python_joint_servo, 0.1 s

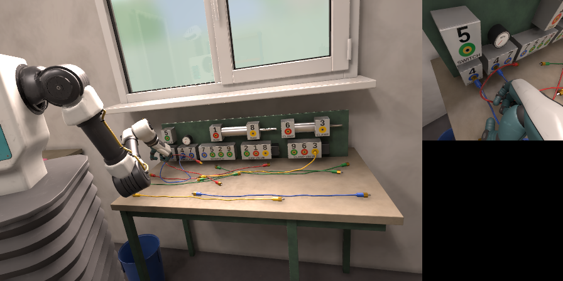R joints 7 16 105 -3 -86 94, 476 -354 67, 38 32 -86, 15 -95 -29, 14, tips 17 27 106, 17 68 108, 6 43 74, -10 40 66, -21 39 60. Torso joints 335. Base. Camera -686 -406 478, 94 -18 -29, -22 -96 -14
arm.servo_j([0.130, 0.272, 1.828, -0.060, -1.503, 1.649])
arm.gripper.move(0.014)
arm.move_thumb(0.017, 0.027, 0.106)
arm.move_index(0.017, 0.068, 0.108)
arm.move_middle(0.006, 0.043, 0.074)
arm.move_ring(-0.010, 0.040, 0.066)
arm.move_little(-0.021, 0.039, 0.060)
torso.move(0.335)
base.move(0.000, 0.000, 0.000)

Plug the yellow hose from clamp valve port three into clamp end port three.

arm.servo_j([0.019, 0.283, 1.929, 0.008, -1.361, 1.406])
arm.move_thumb(0.017, 0.026, 0.106)
arm.move_index(0.017, 0.067, 0.107)
